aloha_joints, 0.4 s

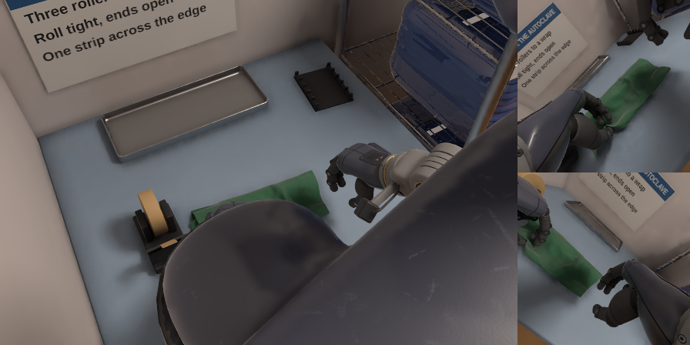R joints -10 -21 -16 124 -18 -59 16, 366 -86 916, 17 3 -98, 97 16 17, 26, tips 15 26 124, 24 67 126, 6 67 125, -10 40 66, -21 39 60. L joints -22 -23 6 116 7 -40 -6, 388 105 875, 25 -8 -96, -90 34 -26, 10, tips 15 -35 124, 24 -61 126, 6 -60 125, -10 -41 62, -22 -39 56. Torso joints 659. Base. Camera -54 265 1643, 57 -25 -78, -44 -90 -3
[-0.379, -0.408, 0.108, 2.019, 0.124, -0.702, -0.112, 0.11, 0.015, -0.035, 0.124, 0.024, -0.061, 0.126, 0.006, -0.060, 0.125, -0.010, -0.041, 0.062, -0.022, -0.039, 0.056, -0.167, -0.361, -0.282, 2.172, -0.309, -1.025, 0.279, 0.27, 0.015, 0.026, 0.124, 0.024, 0.067, 0.126, 0.006, 0.067, 0.125, -0.010, 0.040, 0.066, -0.021, 0.039, 0.060, 0.659, 0.000, 0.000, 0.000]

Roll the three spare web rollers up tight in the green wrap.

[-0.187, -0.466, -0.100, 2.006, -0.208, -0.560, 0.181, 0.13, 0.015, -0.032, 0.124, 0.023, -0.061, 0.125, 0.006, -0.061, 0.125, -0.010, -0.041, 0.066, -0.021, -0.039, 0.059, -0.149, -0.289, -0.251, 2.191, -0.227, -1.172, 0.207, 0.27, 0.015, 0.027, 0.124, 0.024, 0.067, 0.125, 0.006, 0.067, 0.125, -0.010, 0.040, 0.066, -0.021, 0.039, 0.059, 0.660, 0.000, 0.000, 0.000]
